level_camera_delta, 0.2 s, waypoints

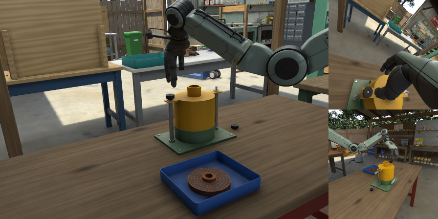R 21 218 989, 1 100 0, -7 0 100, 57, tips 19 18 149, 31 95 150, 8 94 150, -13 48 80. Camera 459, -1 32 95, 100 4 0

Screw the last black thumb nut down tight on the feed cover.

R517488544500491500501t500500500i500500500m500500500r500501500
